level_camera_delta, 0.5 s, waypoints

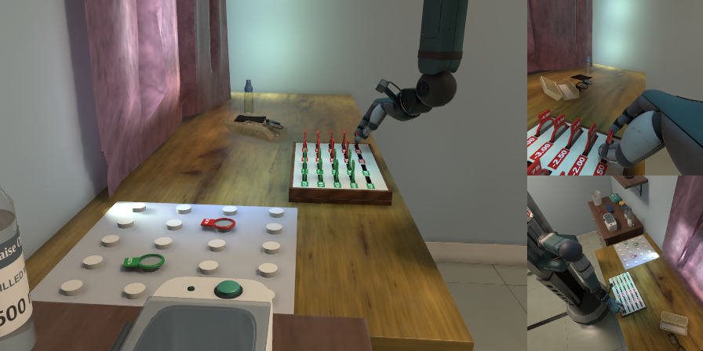R 228 292 1137, -57 80 21, 12 -18 98, 10, tips 16 28 124, 15 62 125, 7 44 63. Base. Camera 354, 0 33 94, 100 0 0

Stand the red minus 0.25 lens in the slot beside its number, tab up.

R500500500500500500507t500496500i500508500m500500507
